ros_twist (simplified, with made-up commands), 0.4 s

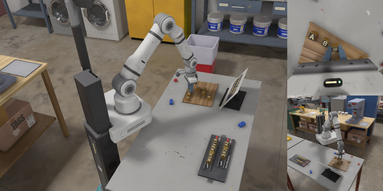R 545 -35 39, 1 0 -100, 39 92 0, 21. Base. Camera -589 -1168 1244, 44 66 -61, 79 -60 -9

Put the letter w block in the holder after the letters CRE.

twist: {linear: {x: -0.052, y: -0.094, z: 0.142}, angular: {x: 0.00, y: 0.00, z: -0.39}}
gripper: {position: 0.011}
cmd_vel: {linear: {x: 0.000, y: 0.000}, angular: {z: 0.000}}
